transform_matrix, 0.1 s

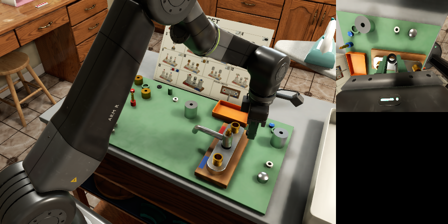R 591 -240 117, 0 0 -100, -96 -28 0, 26. Base. Camera -39 -360 715, 63 41 -66, 55 -84 0
matrix: 0.277 -0.961 0.002 0.591 -0.961 -0.277 -0.001 -0.240 0.001 -0.002 -1.000 0.117; gripper: 0.026
base: 0.000 0.000 0.000

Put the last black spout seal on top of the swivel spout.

matrix: 0.158 -0.987 -0.004 0.570 -0.987 -0.158 0.006 -0.210 -0.007 0.003 -1.000 0.147; gripper: 0.025
